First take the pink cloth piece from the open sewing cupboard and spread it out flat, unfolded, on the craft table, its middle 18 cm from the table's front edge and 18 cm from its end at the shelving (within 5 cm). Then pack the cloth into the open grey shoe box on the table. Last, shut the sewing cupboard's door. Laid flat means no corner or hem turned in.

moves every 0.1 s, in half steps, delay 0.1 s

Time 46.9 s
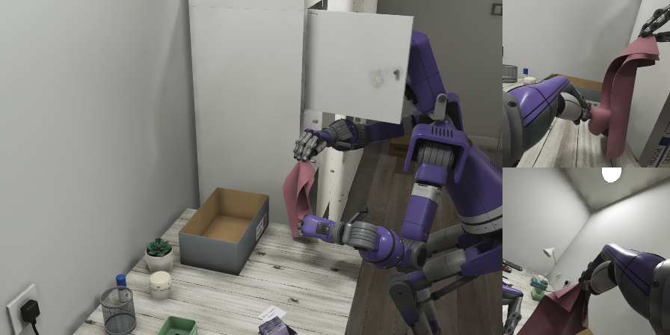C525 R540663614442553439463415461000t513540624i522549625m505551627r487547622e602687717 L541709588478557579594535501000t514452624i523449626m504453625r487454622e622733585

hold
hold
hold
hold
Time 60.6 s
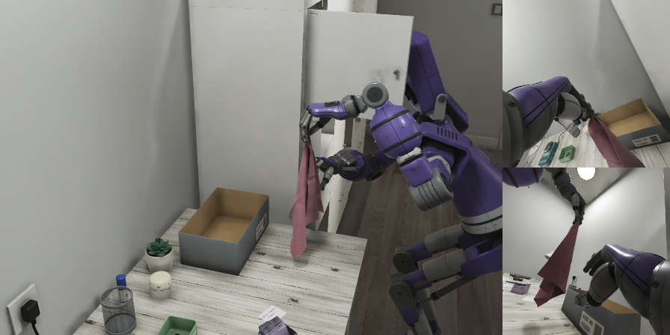C525 R551692626453544424451415481050t515514625i521579625m504580625r487580622e622723723 L538635591456590506589544489000t513450623i523449626m504453625r487454622e618659552

R522516529470512479500e591568435
R520514528470510479500e582550443
R518512528470508479500e571536452
R513508527470508479500e563526458
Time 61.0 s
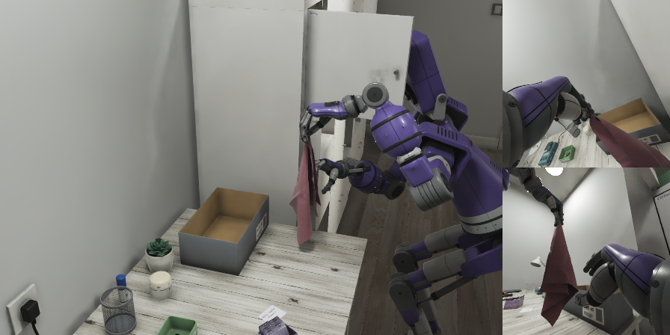C525 R556694632453535419438422503050t515515625i521579625m504580625r487580622e640738711 L538635591456590506589544489000t513450623i523449626m504453625r487454622e618659552

R513508527468508478500e559522459
R513508527470508479500e557518461
R513508527470506479500e554514461
R515506525470506479500
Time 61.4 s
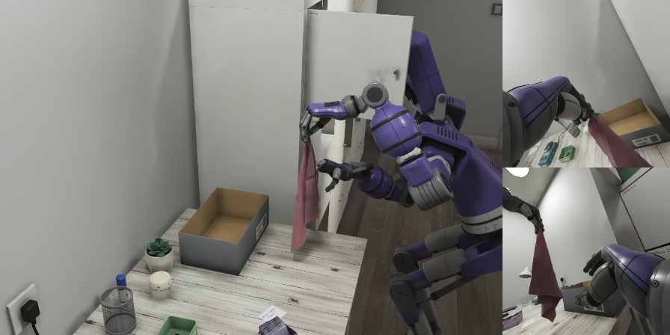C525 R558696638453524415427435522050t515515625i521579625m504580625r487580622e652742703 L538635591456590506589544489000t513450623i523449626m504453625r487454622e618659552

R515508525470506479500
R513506524471506481500
R510506521474504484500
R509504514481504488500
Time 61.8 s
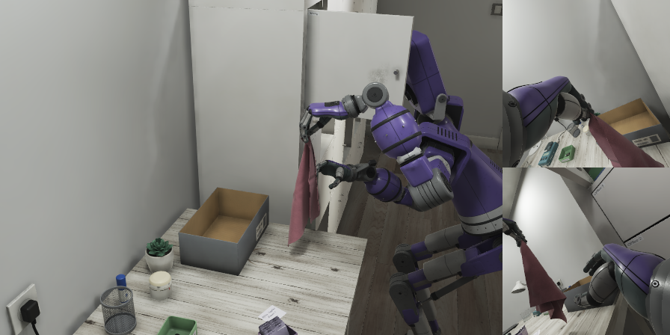C525 R561697643452512413421452537050t515515625i521579625m504580625r487580622e663744695 L539635591456590506589544489000t513450623i523449626m504453625r487454622e618659552

R506502508
hold
hold
hold
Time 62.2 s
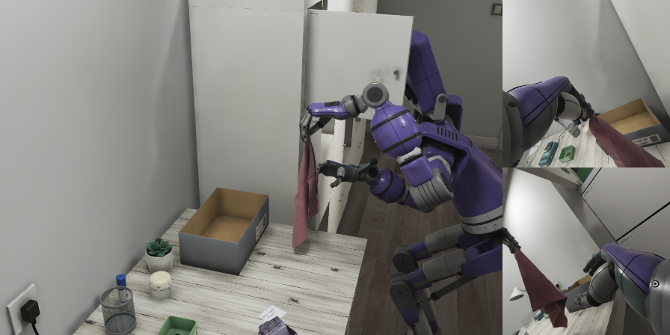C525 R562697644451509413419458541050t515515625i521579625m504580625r487580622e667744692 L539635591456590506589544489000t513450623i523449626m504453625r487454622e618659552

hold
hold
hold
hold
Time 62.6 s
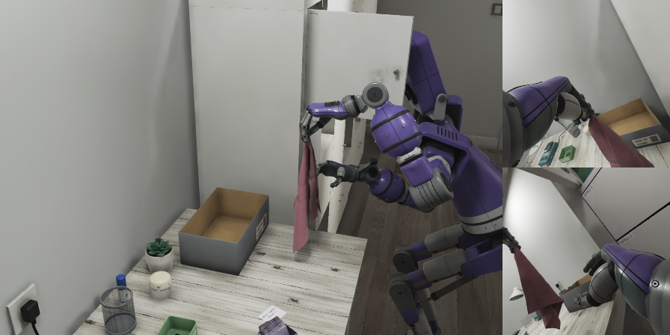C525 R562697644451509413419458541050t515515625i521579626m504580625r487580622e666744692 L538635591456590506589544489000t513450623i523449626m504453625r487454622e618659552

hold
hold
hold
hold
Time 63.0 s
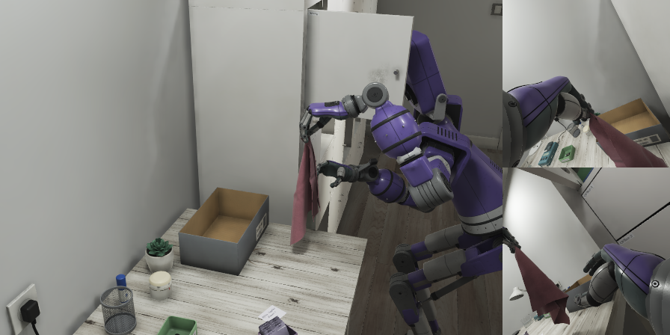C525 R562697644451509413419457541050t515515625i521579626m504580625r487580622e666744692 L538635591456590506589544489000t513450623i523449626m504453625r487454622e618659552

hold
hold
hold
hold
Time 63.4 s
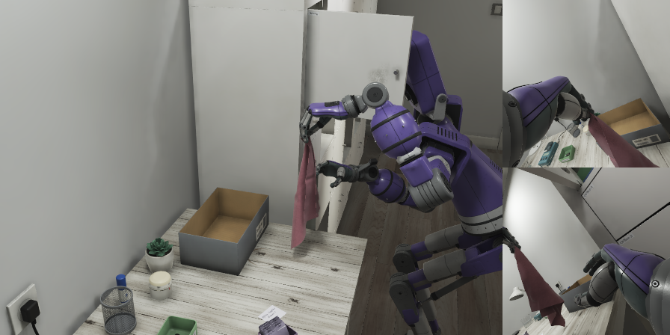C525 R562697644451509413419457541050t515515625i521579626m504580625r487580622e666744692 L538635591456590506589544489000t513450623i523449626m504453625r487454622e618659552

hold
hold
hold
hold
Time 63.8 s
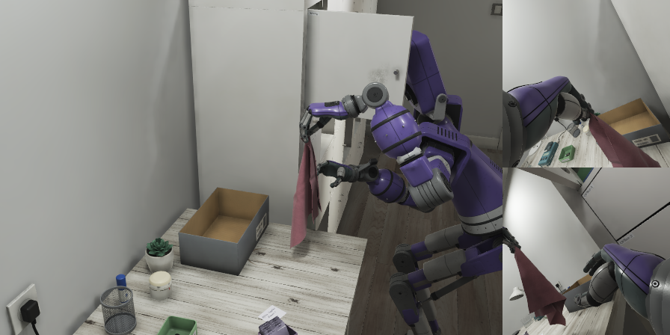C525 R562697644451509413419457541050t515515625i521579626m504580625r487580622e666744692 L538635591456590506589544489000t513450623i523449626m504453625r487454622e618659552

hold
hold
hold
hold
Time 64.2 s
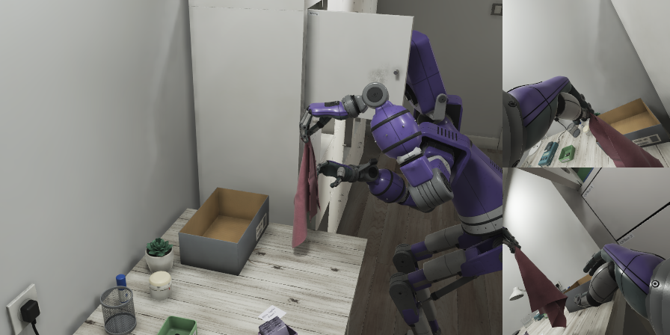C525 R562697644451509413419457541050t515515625i521579625m504580625r487580622e666744692 L538635591456590506589544489000t513450623i523449626m504453625r487454622e618659552

hold
hold
hold
hold
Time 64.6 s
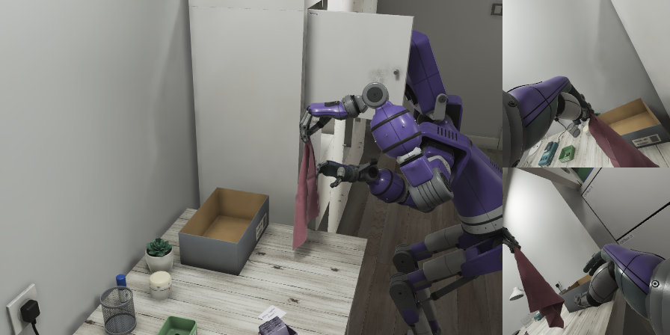C525 R562697644451509413419457541050t515515625i521579625m504580625r487580622e666744692 L538635591456590506589544489000t513450623i523449626m504453625r487454622e618659552

hold
hold
hold
hold
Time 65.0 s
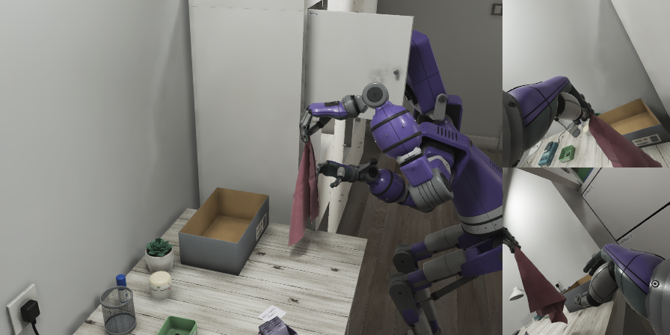C525 R562697644451509413419457541050t515515625i521579626m504580625r487580622e666744692 L538635591456590506589544489000t513450623i523449626m504453625r487454622e618659552

hold
hold
hold
hold
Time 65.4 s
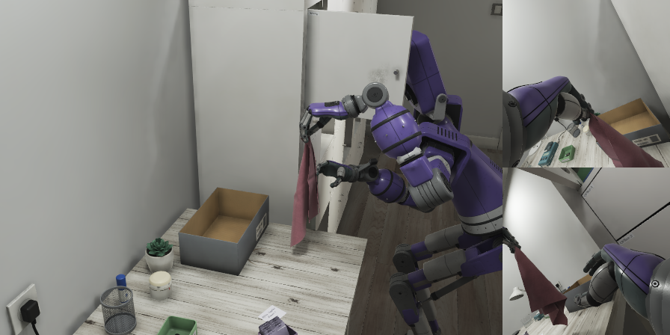C525 R562697644451509413419457541050t515515625i521579625m504580625r487580622e666744692 L538635591456590506589544489000t513450623i523449626m504453625r487454622e618659552

hold
hold
hold
hold
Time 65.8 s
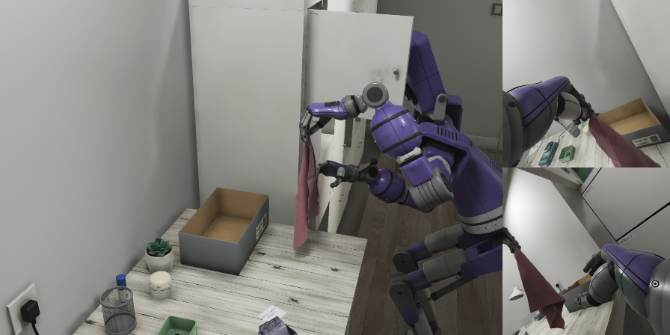C525 R562697644451509413419457541050t515515625i521579625m504580625r487580622e666744692 L538635591456590506589544489000t513450623i523449626m504453625r487454622e618659552

hold
hold
hold
hold
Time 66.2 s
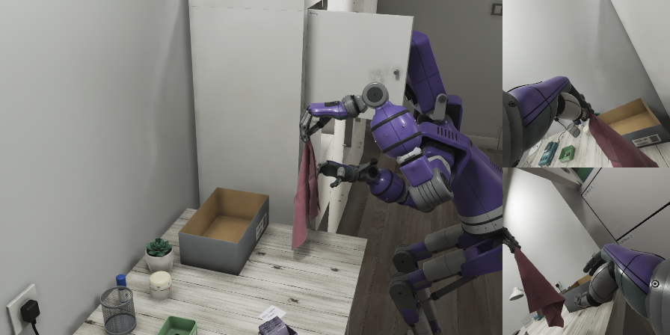C525 R562697644451509413419457541050t515515625i521579625m504580625r487580622e666744692 L538635591456590506589544489000t513450623i523449626m504453625r487454622e618659552

hold
hold
hold
hold
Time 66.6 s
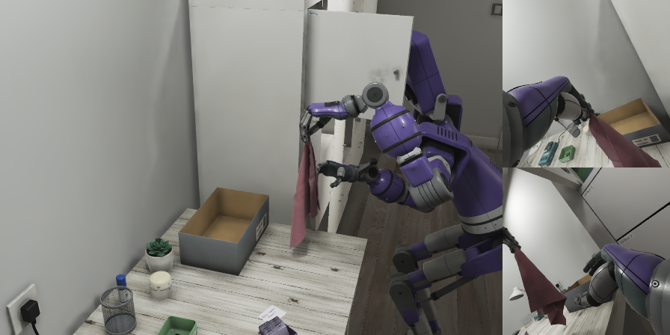C525 R562697644451509413419457541050t515515625i521579626m504580625r487580622e666744692 L538635591456590506589544489000t513450623i523449626m504453625r487454622e618659552

hold
hold
hold
hold
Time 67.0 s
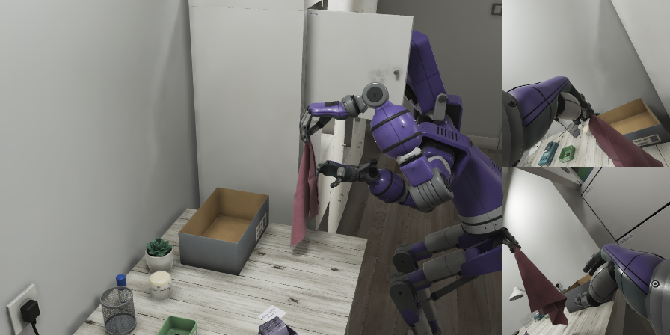C525 R562697644451509413419457541050t515515625i521579625m504580625r487580622e666744692 L538635591456590506589544489000t513450623i523449626m504453625r487454622e618659552

hold
hold
hold
hold
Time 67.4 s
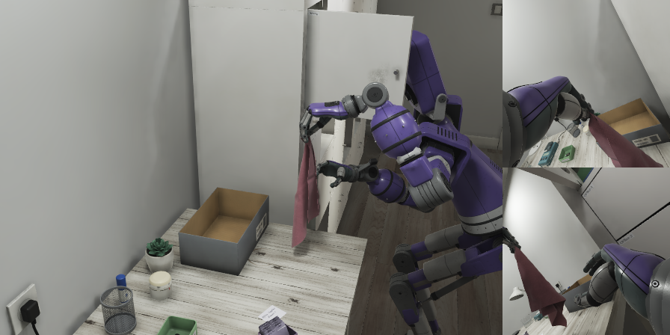C525 R562697644451509413419457541050t515515625i521579625m504580625r487580622e666744692 L538635591456590506589544489000t513450623i523449626m504453625r487454622e618659552

hold
hold
hold
hold
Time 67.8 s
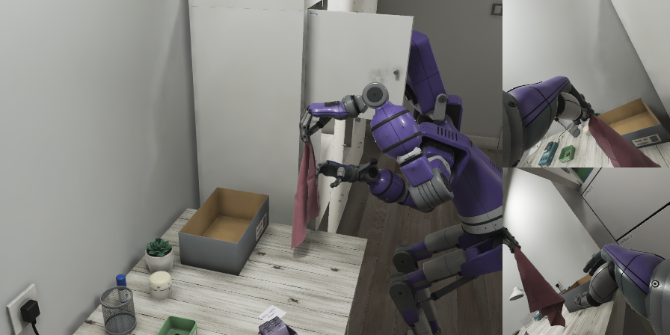C525 R562697644451509413419457541050t515515625i521579625m504580625r487580622e666744692 L538635591456590506589544489000t513450623i523449626m504453625r487454622e618659552

hold
hold
hold
hold
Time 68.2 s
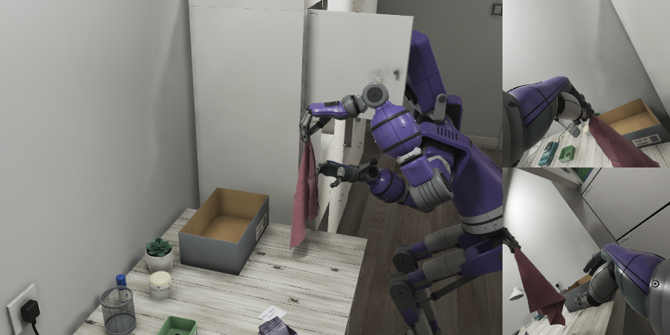C525 R562697644451509413419457541050t515515625i521579626m504580625r487580622e666744692 L538635591456590506589544489000t513450623i523449626m504453625r487454622e618659552

hold
hold
hold
hold
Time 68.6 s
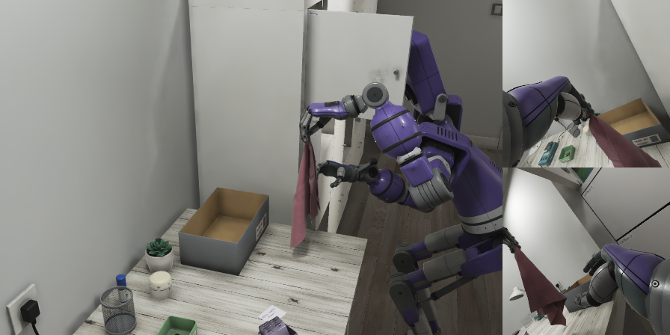C525 R562697644451509413419457541050t515515625i521579625m504580625r487580622e666744692 L538635591456590506589544489000t513450623i523449626m504453625r487454622e618659552

hold
hold
hold
hold
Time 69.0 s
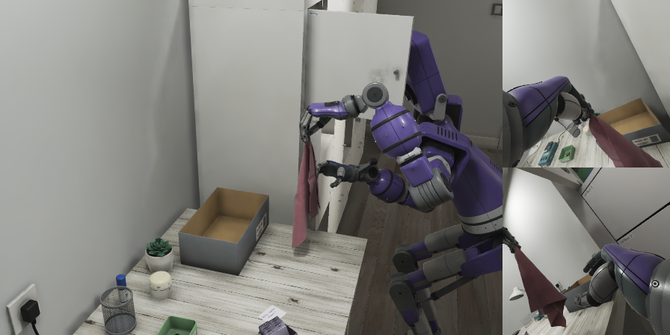C525 R562697644451509413419457541050t515515625i521579625m504580625r487580622e666744692 L538635591456590506589544489000t513450623i523449626m504453625r487454622e618659552

hold
hold
hold
hold
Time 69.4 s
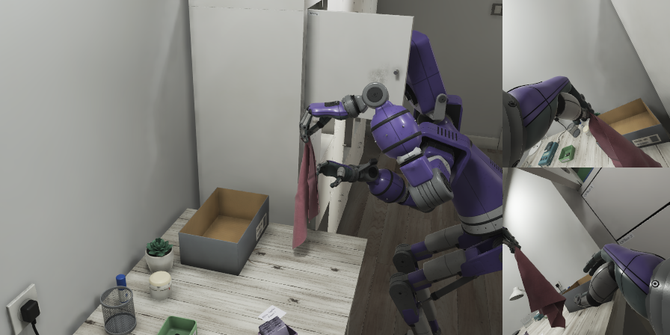C525 R562697644451509413419457541050t515515625i521579626m504580625r487580622e666744692 L538635591456590506589544489000t513450623i523449626m504453625r487454622e618659552

hold
hold
hold
hold
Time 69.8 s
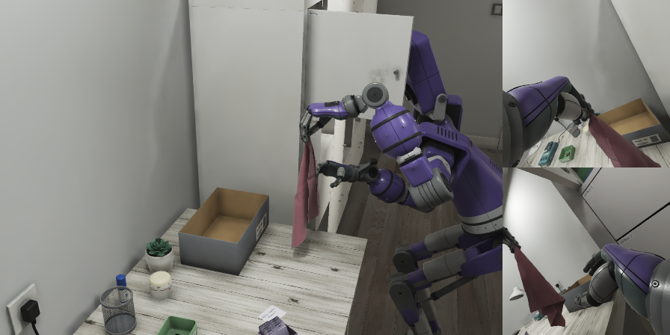C525 R562697644451509413419457541050t515515625i521579626m504580625r487580622e666744692 L538635591456590506589544489000t513450623i523449626m504453625r487454622e618659552

hold
hold
hold
hold
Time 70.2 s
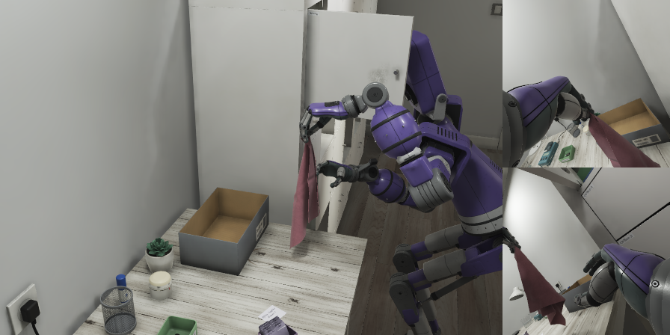C525 R562697644451509413419457541050t515515625i521579626m504580625r487580622e666744692 L538635591456590506589544489000t513450623i523449626m504453625r487454622e618659552

hold
hold
hold
hold
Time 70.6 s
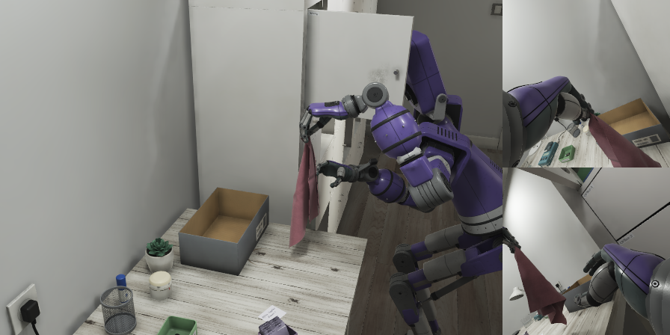C525 R562697644451509413419457541050t515515625i521579625m504580625r487580622e666744692 L538635591456590506589544489000t513450623i523449626m504453625r487454622e618659552

hold
hold
hold
hold
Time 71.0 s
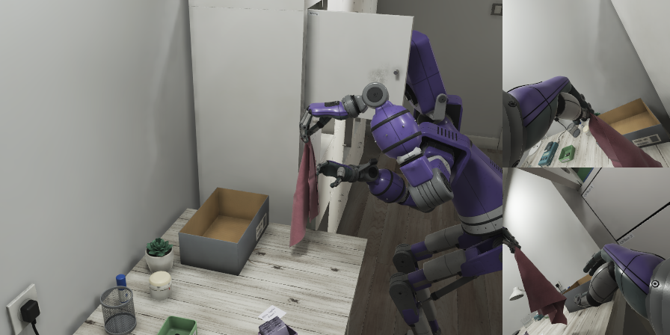C525 R562697644451509413419457541050t515515625i521579626m504580625r487580622e666744692 L538635591456590506589544489000t513450623i523449626m504453625r487454622e618659552

hold
hold
hold
hold
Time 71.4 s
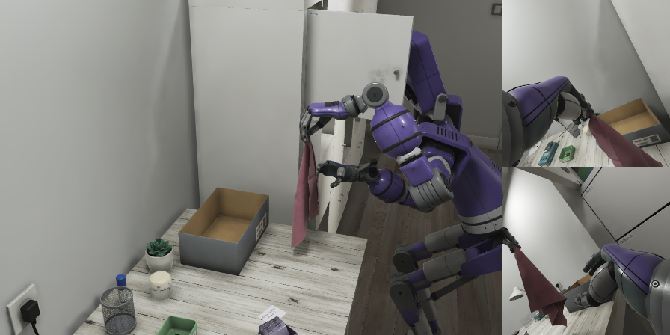C525 R562697644451509413419457541050t515515625i521579625m504580625r487580622e666744692 L538635591456590506589544489000t513450623i523449626m504453625r487454622e618659552

hold
hold
hold
hold
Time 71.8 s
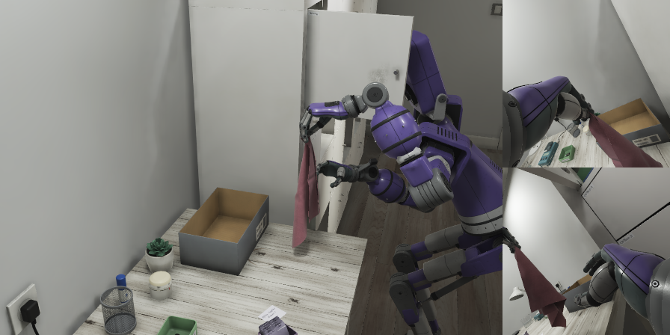C525 R562697644451509413419457541050t515515625i521579625m504580625r487580622e666744692 L538635591456590506589544489000t513450623i523449626m504453625r487454622e618659552

hold
hold
L500500500500494497500
L500500503503488494500
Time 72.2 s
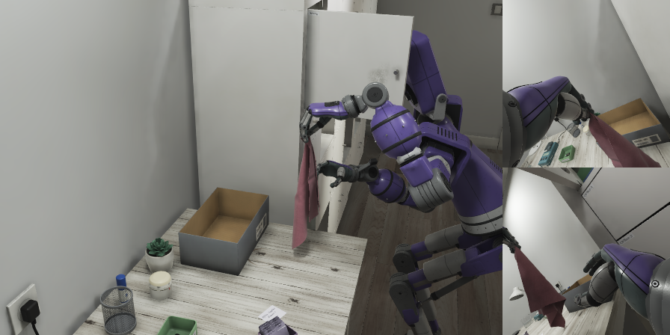C525 R562697644451509413419457541050t515515625i521579625m504580625r487580622e666744692 L538635591456590506589544489000t513450623i523449626m504453625r487454622e618659552

L502500507505478491500
L503498508508470489500
L503498508508466486500
L503500508508464486500
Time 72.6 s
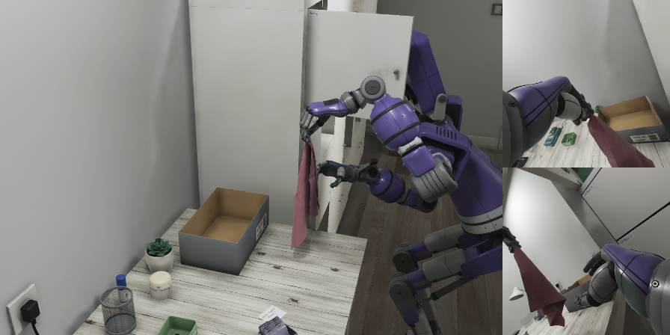C525 R562697644451509413419457541050t515515625i521579625m504580625r487580622e666744692 L539635592462593503592538506000t514450623i523449626m504453625r487454622e619653552

L502500510508464486500
L502500510510462484500
L503500508510462484500
L503500508510464487500
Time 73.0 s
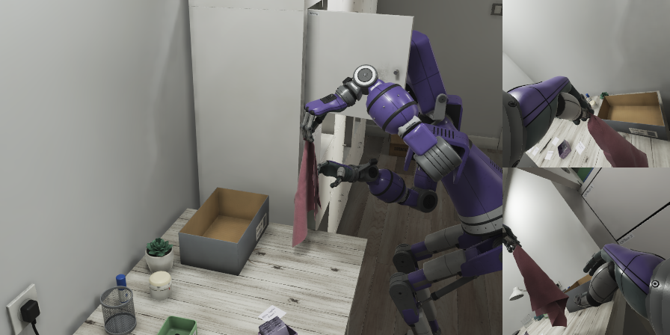C525 R562697644451509413419457541050t515515625i521579626m504580625r487580622e666744692 L540636594472596500591526532000t514450623i523449626m504453625r487454622e621639556

L502500507510464487500
L502500507510464484500
L503500508510464484500
L504500510510464487500
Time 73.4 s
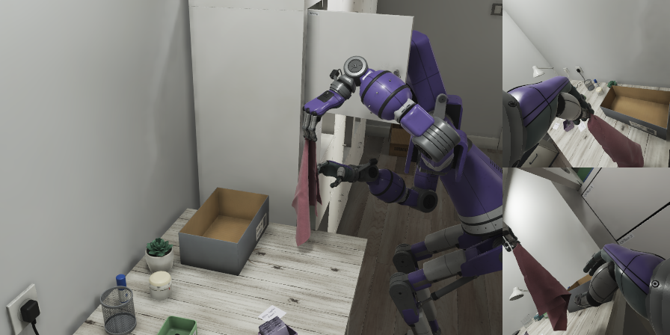C525 R562697644451509413419457541050t515515625i521579625m504580625r487580622e666744692 L541636596482598501582514556000t514450623i523449626m504453625r487454622e620628563

L504500513511464491500
L506500514514462494500
L507500515514462497500
L509500517514462497500
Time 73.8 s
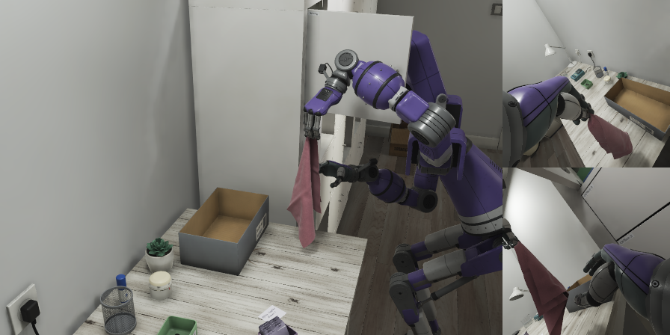C525 R562697644451509413419458541050t515515625i521579625m504580625r487580622e666744692 L542636598487599506565504576000t513450623i523450626m504453625r487454622e619620570

L510502518516464498500
L510502518516464498500
L509502517516462498500
L509500520516462498500
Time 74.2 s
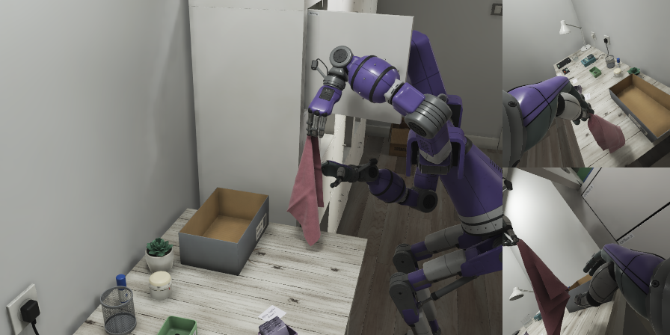C525 R562697644451509413419457541050t515515625i521579625m504580625r487580622e666744692 L544636602486598513542494590000t513450623i523450626m504453625r487454622e617616575

L509500520516462498500
L510500518516462498500
L509502517514464500500
L509502517513466498500
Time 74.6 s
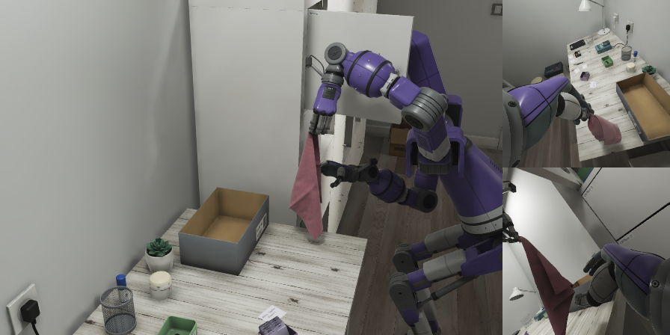C525 R562697644451509413419457541050t515515625i521579625m504580625r487580622e666744692 L546636606482596520516483597000t513450623i523450626m504452625r487454622e616613580

L507502513510474498500
L506502508507482498500
hold
L500500503503498500500
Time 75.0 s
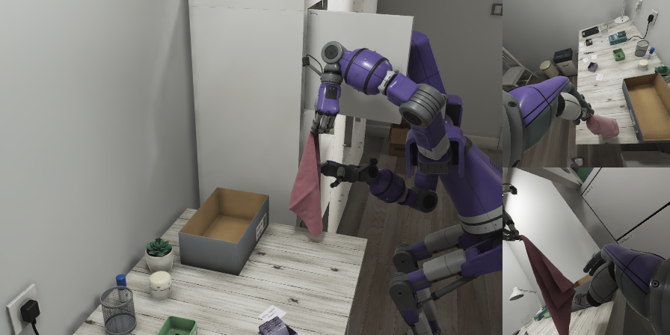C525 R562697644451509413419457541050t515515625i521579625m504580625r487580622e666744692 L547637609479595523499477597000t513450623i523450626m504452626r487454622e615611582

hold
L500500500
hold
hold
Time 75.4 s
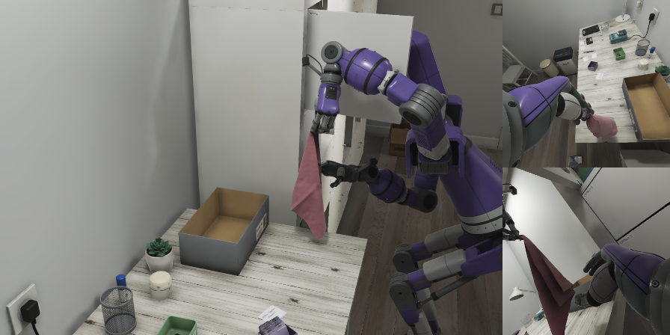C525 R562697644451509413419457541050t515515625i521579625m504580625r487580622e666744692 L547637609479595524499476597000t513450623i523450626m504452626r487454622e615611583

hold
hold
hold
hold
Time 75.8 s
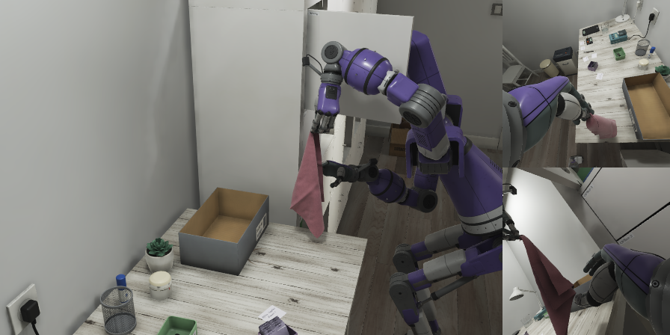C525 R562697644451509413419457541050t515515625i521579625m504580625r487580622e666744692 L547637609479595523500476597000t513450623i523450626m504452626r487454622e615611582

hold
hold
hold
hold
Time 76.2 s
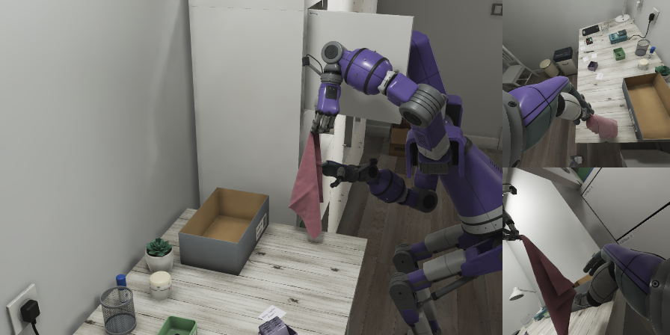C525 R562697644451509413419457541050t515515625i521579625m504580625r487580622e666744692 L547637609479595523500476597000t513450623i523450626m504452626r487454622e615611582

hold
hold
hold
hold
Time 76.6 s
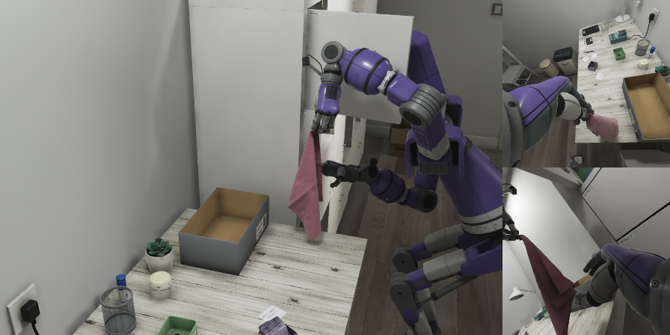C525 R562697644451509413419457541050t515515625i521579625m504580625r487580622e666744692 L547637609479595523500476597000t513450623i523450626m504452626r487454622e615611582

hold
hold
hold
hold
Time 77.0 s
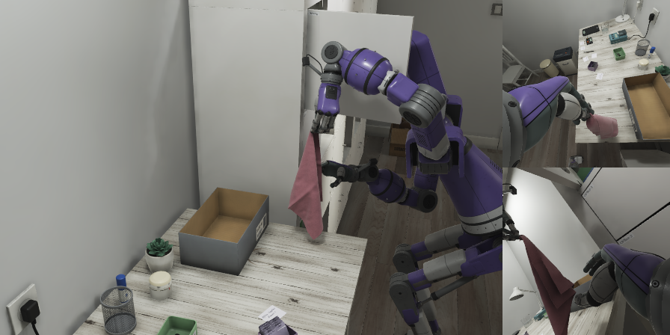C525 R562697644451509413419457541050t515515625i521579625m504580625r487580622e666744692 L547637609479595523500476597000t513450623i523450626m504452626r487454622e615611582

hold
hold
hold
hold
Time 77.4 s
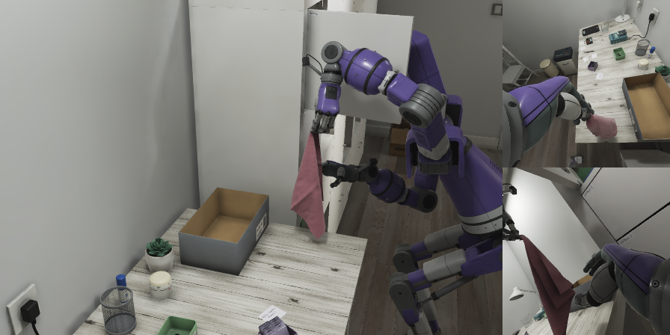C525 R562697644451509413419457541050t515515625i521579625m504580625r487580622e666744692 L547637609479595523500476597000t513450623i523450626m504452626r487454622e615611582

hold
hold
hold
hold
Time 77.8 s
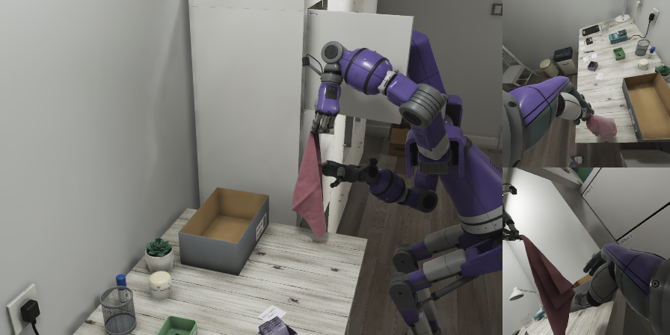C525 R562697644451509413419457541050t515515625i521579625m504580625r487580622e666744692 L547637609479595523500476597000t513450623i523450626m504452626r487454622e615611582

hold
hold
hold
hold
